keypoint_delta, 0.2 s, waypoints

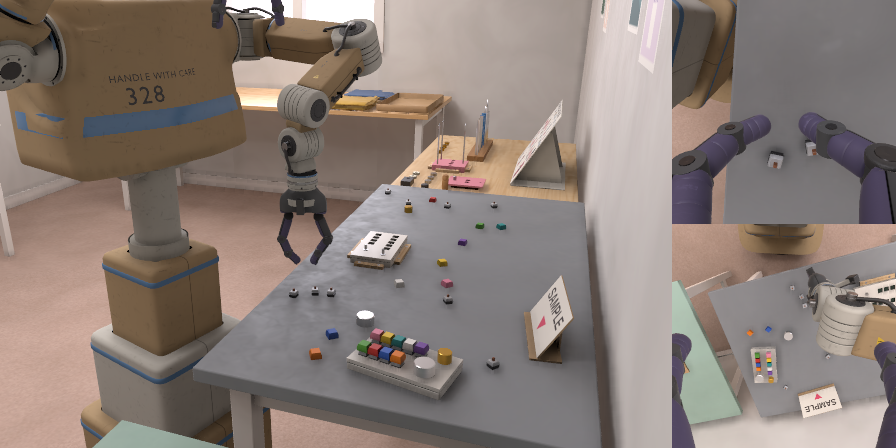R -144 22 1075, 0 100 0, 60 0 80, 126, tips 0 -74 146, 0 74 147. L -65 482 1131, 1 100 0, 99 -1 -13, 19, tips 0 19 146, 0 -17 146. Base. Camera 1378, 0 34 94, 100 1 0

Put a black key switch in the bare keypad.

R500500500500500500500500500 L501496498503499498495499503t500501500i500497501 B500500500
